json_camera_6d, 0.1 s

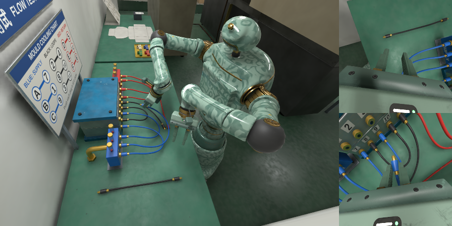R -139 -48 897, -53 46 72, 30 -69 66, 16. L 42 121 687, -22 91 34, -95 -28 15, 34. Base. Camera 790, 9 -67 -74
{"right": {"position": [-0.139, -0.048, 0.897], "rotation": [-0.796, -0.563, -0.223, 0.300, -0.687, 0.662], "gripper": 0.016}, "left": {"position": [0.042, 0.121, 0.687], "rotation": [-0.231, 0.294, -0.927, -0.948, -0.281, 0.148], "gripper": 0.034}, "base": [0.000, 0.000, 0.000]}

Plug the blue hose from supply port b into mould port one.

{"right": {"position": [-0.159, -0.034, 0.866], "rotation": [-0.828, -0.459, -0.323, 0.132, -0.719, 0.683], "gripper": 0.000}, "left": {"position": [0.042, 0.121, 0.687], "rotation": [-0.231, 0.294, -0.927, -0.948, -0.281, 0.148], "gripper": 0.034}, "base": [0.000, 0.000, 0.000]}
